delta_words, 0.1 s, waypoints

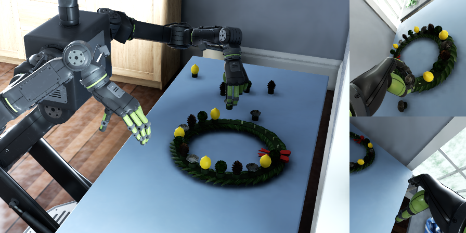R -114 699 1137, 0 100 0, 95 0 -31, 96, tips 15 -12 123, 21 106 124, 4 106 125, -13 107 122, -28 104 102. L 207 883 1659, 0 100 0, -15 0 99, 27, tips 16 -26 124, 24 -68 125, 6 -68 125, -10 -43 56, -22 -42 51. Base. Camera 1775, 1 50 87, 100 -2 0

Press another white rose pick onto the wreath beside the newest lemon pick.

R right 0 tipaway 0 L right 0 tipnear 1 close 14t503474491i498514496m500513495r500500500l500500500 B500500500
